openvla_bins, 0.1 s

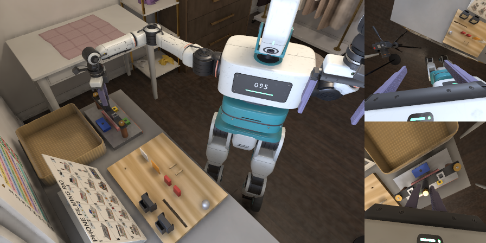R -381 -105 1271, 1 67 75, -5 -74 67, 32. L 403 -23 709, 1 67 75, -95 -23 22, 128. Base. Camera 1052, -1 -67 -75

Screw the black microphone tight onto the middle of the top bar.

128 128 128 128 128 127 41 128 128 128 128 128 128 255 128 128 128
